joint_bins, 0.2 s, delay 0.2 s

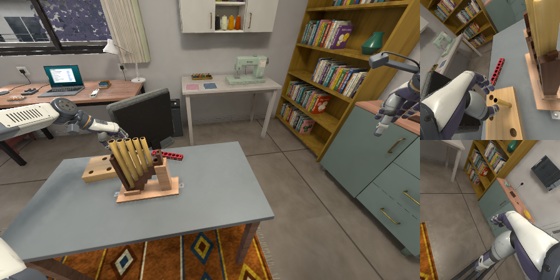R joints 92 52 -61 88 56 -102 54, 625 -369 1120, 0 0 -100, 87 -50 0, 96, tips 15 -12 123, 21 106 124, 4 106 125, -13 107 122, -28 104 102. L joints -52 107 33 70 142 -55 -65, 542 543 922, 0 0 -100, -77 64 0, 34, tips 15 -22 125, 24 -71 125, 6 -71 125, -10 -41 66, -21 -39 60. Torso joints 636. Base. Camera 134 21 1360, 77 19 -61, 24 -97 0

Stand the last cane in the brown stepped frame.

128 128 128 128 128 128 128 255 128 128 128 128 128 128 128 128 128 128 128 128 128 128 128 116 129 130 126 135 134 120 42 128 125 128 128 133 128 128 131 128 128 128 128 128 128 128 128 128 128 128
